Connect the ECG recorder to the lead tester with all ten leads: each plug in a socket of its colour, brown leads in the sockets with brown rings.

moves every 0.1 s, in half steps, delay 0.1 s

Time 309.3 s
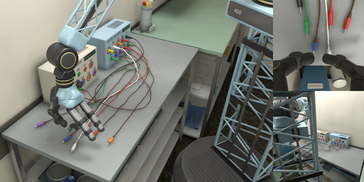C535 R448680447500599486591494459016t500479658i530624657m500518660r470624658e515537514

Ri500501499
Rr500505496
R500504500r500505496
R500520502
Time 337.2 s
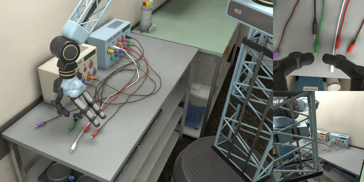C535 R448683463501599487595495469016t500479657i530622659m500518660r470624657e515538528

R502554502
R502548502
R502538502
R498526502
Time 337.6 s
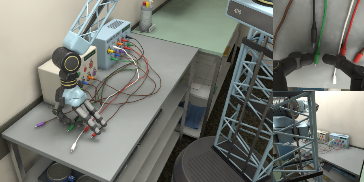C535 R448694463501599487595495469016t500479657i530622659m500518660r470624657e514548526

R500516500
R500508500
hold
Rt500500502m500501500
hold
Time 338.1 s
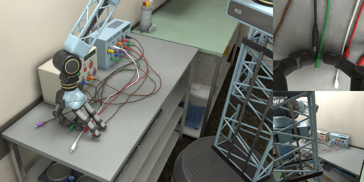C535 R448695464500599487595496469015t500480656i530622659m500518660r470624657e514549526

Rt500500502i500502498m500499500
Rt500503501m500495500
Rt500503501
Rt500503501m500495500
Rt500503501m500496500
